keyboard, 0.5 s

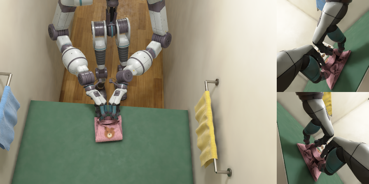R -67 1523 604, 7 74 -67, 58 -58 -57, 25, tips 22 35 153, 30 80 155, 6 81 155. L 28 1521 611, 12 74 -67, 41 58 71, 25, tips 21 -35 153, 30 -80 155, 6 -81 154. Base. Camera 2385, 10 88 46, 99 -11 0

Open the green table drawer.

R> a4 r11 w28 i1 x1 L> a3 r11 w27 i1
